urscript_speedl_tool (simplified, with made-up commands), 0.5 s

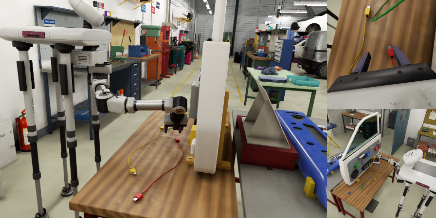R 70 480 1223, -8 79 60, 99 0 13, 65. Base. Camera 546, 1 28 96, 100 -4 0

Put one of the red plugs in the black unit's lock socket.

speedl(in_tool([-0.016, 0.008, 0.019, 0.03, 0.00, -0.04]), a=5)
rq_move(104)
set_base([0.000, 0.000, 0.000])
